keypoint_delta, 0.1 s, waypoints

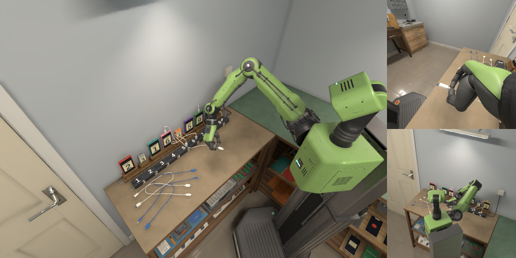R 109 879 703, 41 88 -25, -62 8 -78, 0, tips 17 38 107, 20 51 108, 6 45 63, -10 43 56. Base. Camera 1041, -2 72 70, 100 3 0

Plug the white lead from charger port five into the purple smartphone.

R500470499500500502500500502t501510494i502491494m500500500r500500500 B500500501
